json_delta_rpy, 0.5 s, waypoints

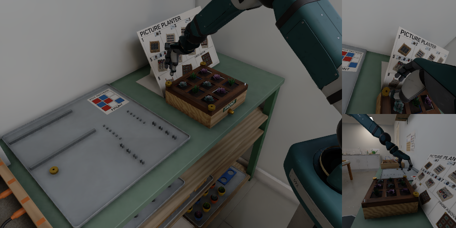R 252 -674 164, 22 -2 -97, -4 -100 1, 36, tips 15 21 124, 24 72 125, 6 72 125. Base. Camera 502 236 730, -20 -74 -65, -96 27 -1

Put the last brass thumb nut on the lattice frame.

{"arm": {"position": {"x": 167.7, "y": 93.7, "z": 0.4}, "rotation": {"roll": 0.2, "pitch": 4.6, "yaw": 21.7}, "thumb": {"thumb_x": 0.2, "thumb_y": -0.6, "thumb_z": 0.0}, "index": {"index_x": 0.0, "index_y": 0.1, "index_z": 0.0}, "middle": {"middle_x": 0.0, "middle_y": 0.1, "middle_z": 0.0}}}
